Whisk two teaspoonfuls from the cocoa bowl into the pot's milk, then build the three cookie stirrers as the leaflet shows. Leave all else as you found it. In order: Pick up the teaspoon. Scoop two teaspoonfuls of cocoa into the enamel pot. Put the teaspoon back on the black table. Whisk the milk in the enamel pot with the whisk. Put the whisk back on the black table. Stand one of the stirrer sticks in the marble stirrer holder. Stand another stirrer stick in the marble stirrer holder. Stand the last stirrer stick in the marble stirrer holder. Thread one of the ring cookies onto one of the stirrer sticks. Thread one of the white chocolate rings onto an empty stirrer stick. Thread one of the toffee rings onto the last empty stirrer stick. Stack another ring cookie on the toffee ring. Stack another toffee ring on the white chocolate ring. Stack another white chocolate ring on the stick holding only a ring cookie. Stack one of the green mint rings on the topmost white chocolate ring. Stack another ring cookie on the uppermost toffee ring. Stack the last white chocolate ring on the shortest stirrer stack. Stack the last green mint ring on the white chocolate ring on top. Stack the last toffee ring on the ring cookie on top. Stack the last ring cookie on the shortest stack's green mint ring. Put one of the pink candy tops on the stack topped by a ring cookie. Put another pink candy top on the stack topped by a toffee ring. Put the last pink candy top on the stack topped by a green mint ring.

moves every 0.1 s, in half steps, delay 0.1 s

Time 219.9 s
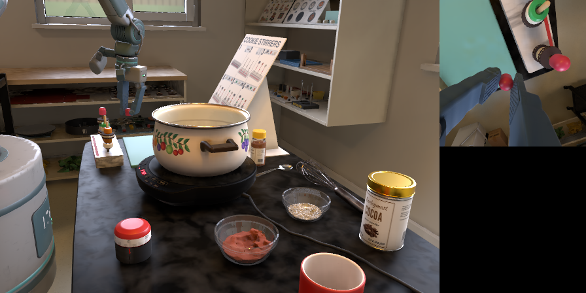C519 R424573542490599505406489532020e406446470

R485448390
R485464388
R487478392496498500500
R487494412
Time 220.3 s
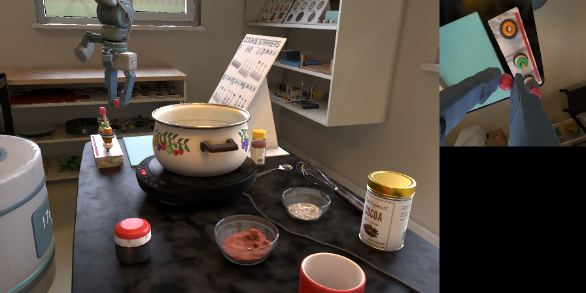C519 R421563520490599505406489532020e402432453

R490500439
R495502467
hold
hold
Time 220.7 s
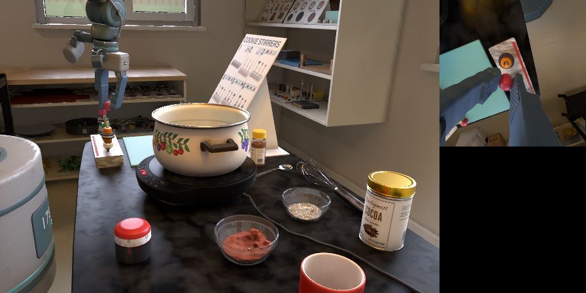C519 R419562507490599503406490532020e401427446

R498498498
R498500496
R495512489502500502500
R494524483502500504500
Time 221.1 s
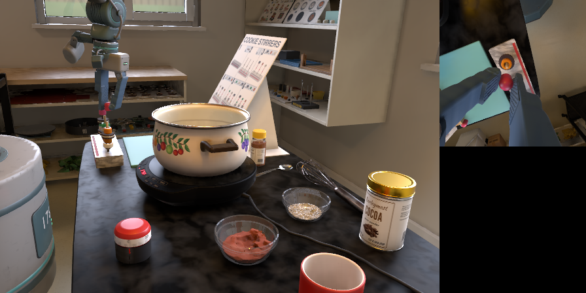C519 R419563507490599503406490532020e401428446

R494528483502500504500
R495522489
R497510494
hold
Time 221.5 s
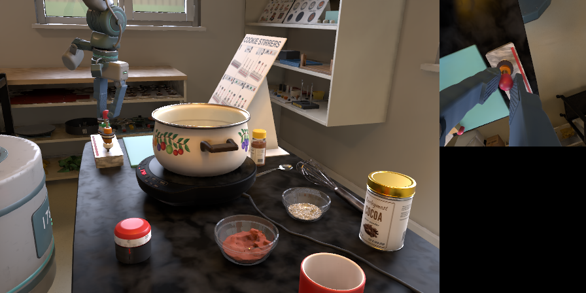C519 R418568504488599504406487532020e402429448

hold
hold
R498500498
R498504498
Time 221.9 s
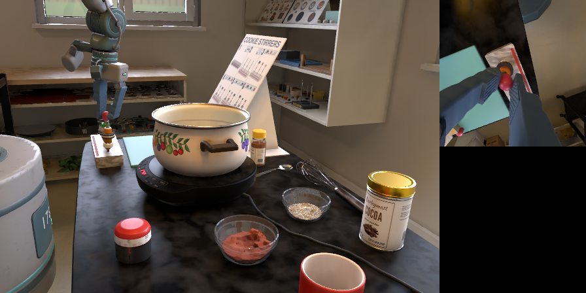C519 R418568504488599504406487532020e402429448

R498508498
R500508498
R500508498
R498508498
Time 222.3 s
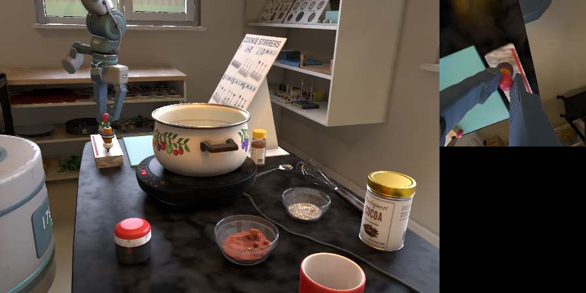C519 R418570504488599504406487532020e403430449

R498510498
R498510498
R498510498
hold
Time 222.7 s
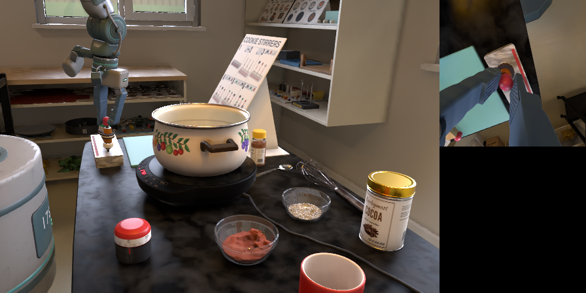C519 R418573504488599504406487532020e404431451

hold
R498498498
hold
hold
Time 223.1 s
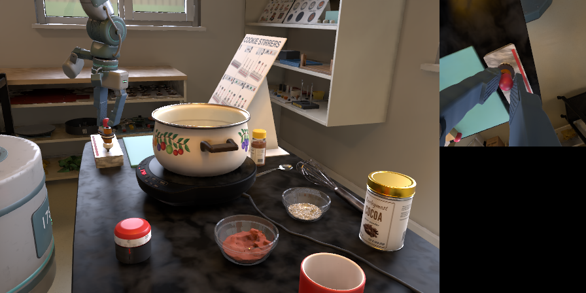C519 R418573504488599504406487532020e404431451

hold
hold
hold
R500498498500500500510
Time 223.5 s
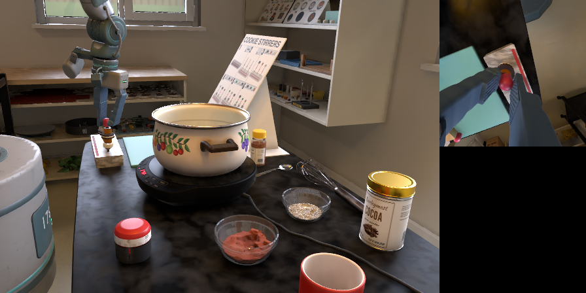C519 R418573504488599504406487532020e404431451

R500498498500500500507
hold
R498498498
hold
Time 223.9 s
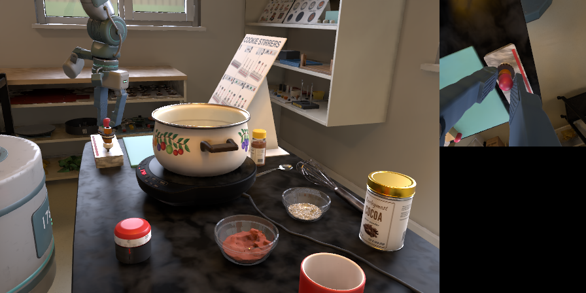C519 R418573504488599504406487532027e404431451

hold
R498488498
R496472498
R503456510500496500500
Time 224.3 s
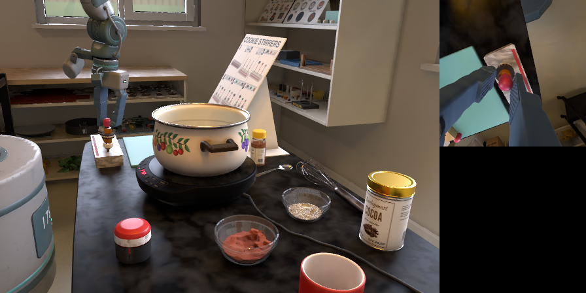C519 R418573504488599504406487532027e404431451

R519448532500486500500
R538458558500476500500
R553480576500468500500
R560502586500464498500
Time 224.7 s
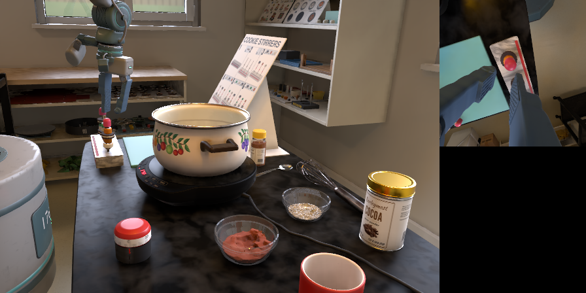C519 R423564512487599502403487521027e405432452

R561516589500462498500
R560524586500464498500
R560530584502464498500
R558534584502464498500
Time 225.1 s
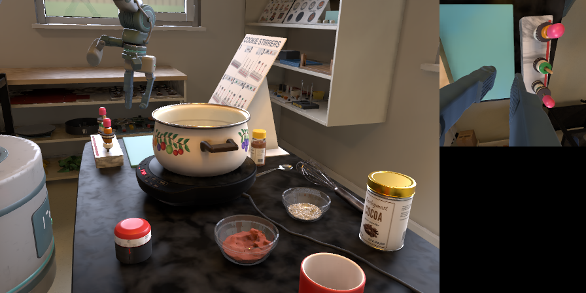C519 R436568531488599498401488495027e413445466

R558538582502464498500
R556542582502466498500
R556544582502466498500
R554546580502468498500
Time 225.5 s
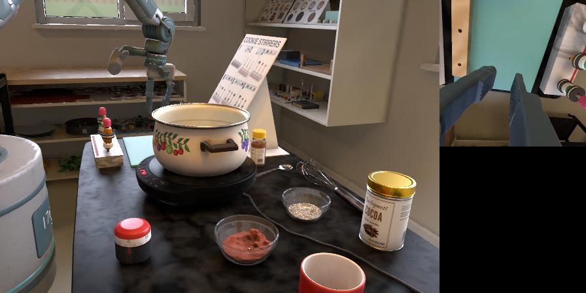C519 R448576548488599496405488470027e420464479

R553546576502470498500
R544540563504474498500
R534530546504480496500
R519516528502488496500
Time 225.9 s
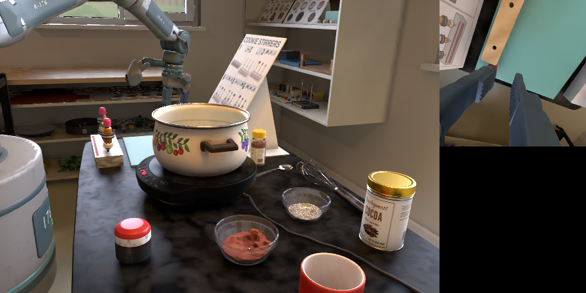C519 R457584561489599494413488453027e425481487

R507506513502494498500
hold
hold
hold
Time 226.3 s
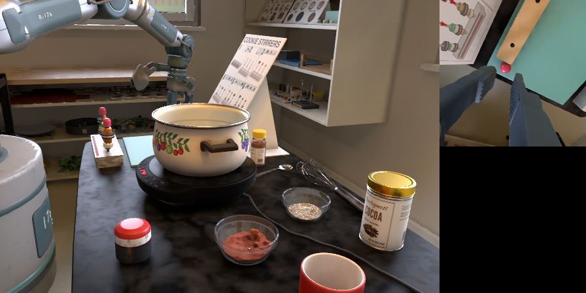C519 R460587565491599494416489447027e426488489

hold
R496510498
R496524498
R496530498
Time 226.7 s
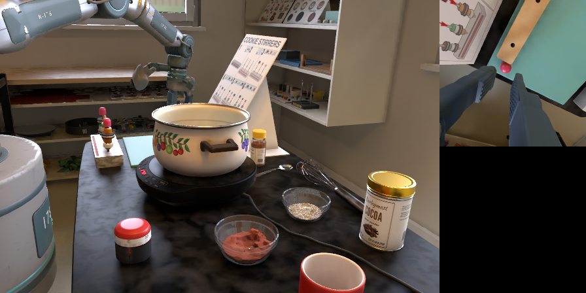C519 R459589565491599495416489448027e426490489

R498524498
R498520498
R498520498
R498520498
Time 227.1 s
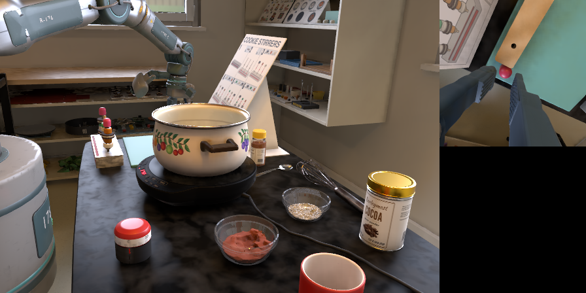C519 R459594565491599494416489448027e426492490

R498518498
R498510496
R498502498500500500488
R500496498
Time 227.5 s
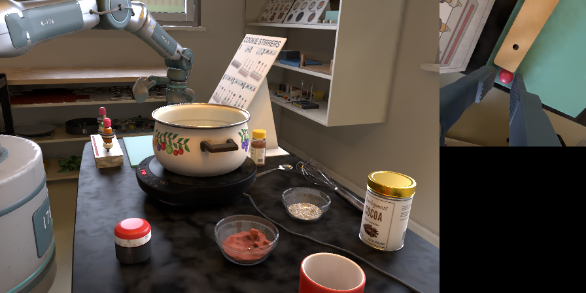C519 R459598565491599494416489448027e426495490

R502496500
hold
hold
hold
